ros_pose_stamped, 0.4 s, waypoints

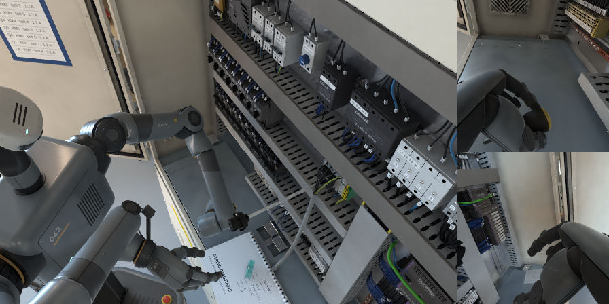R 454 0 1156, 59 49 -64, 73 -66 17, 40, tips 16 8 123, 27 85 125, 6 44 75, -13 41 67. L 383 385 770, 47 47 -74, 79 -60 12, 17, tips 15 -23 123, 25 -68 125, 6 -45 63, -14 -42 56. Camera 615 -295 1974, -20 61 -77, 95 30 -2
right_pose: {position: {x: 0.4536, y: 0.0003, z: 1.1562}, orientation: {x: -0.811, y: -0.400, z: -0.414, w: 0.101}}
right_gripper: {position: 0.0397}
right_thumb: {thumb_x: 0.0164, thumb_y: 0.0080, thumb_z: 0.1234}
right_index: {index_x: 0.0270, index_y: 0.0845, index_z: 0.1250}
right_middle: {middle_x: 0.0056, middle_y: 0.0439, middle_z: 0.0749}
right_ring: {ring_x: -0.0131, ring_y: 0.0407, ring_z: 0.0665}
left_pose: {position: {x: 0.3826, y: 0.3855, z: 0.7699}, orientation: {x: -0.827, y: -0.434, z: -0.341, w: 0.105}}
left_gripper: {position: 0.0170}
left_thumb: {thumb_x: 0.0152, thumb_y: -0.0231, thumb_z: 0.1232}
left_index: {index_x: 0.0254, index_y: -0.0681, index_z: 0.1249}
left_middle: {middle_x: 0.0056, middle_y: -0.0451, middle_z: 0.0629}
left_ring: {ring_x: -0.0135, ring_y: -0.0424, ring_z: 0.0563}

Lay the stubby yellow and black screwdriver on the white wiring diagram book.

right_pose: {position: {x: 0.4534, y: 0.0002, z: 1.1562}, orientation: {x: -0.811, y: -0.400, z: -0.414, w: 0.101}}
right_gripper: {position: 0.0401}
right_thumb: {thumb_x: 0.0165, thumb_y: 0.0077, thumb_z: 0.1234}
right_index: {index_x: 0.0265, index_y: 0.0848, index_z: 0.1250}
right_middle: {middle_x: 0.0056, middle_y: 0.0440, middle_z: 0.0745}
right_ring: {ring_x: -0.0132, ring_y: 0.0406, ring_z: 0.0666}
left_pose: {position: {x: 0.4266, y: 0.2874, z: 0.7797}, orientation: {x: -0.885, y: -0.294, z: -0.357, w: 0.058}}
left_gripper: {position: 0.0023}
left_thumb: {thumb_x: 0.0208, thumb_y: -0.0487, thumb_z: 0.1161}
left_index: {index_x: 0.0235, index_y: -0.0424, index_z: 0.1150}
left_middle: {middle_x: 0.0056, middle_y: -0.0452, middle_z: 0.0629}
left_ring: {ring_x: -0.0134, ring_y: -0.0424, ring_z: 0.0562}
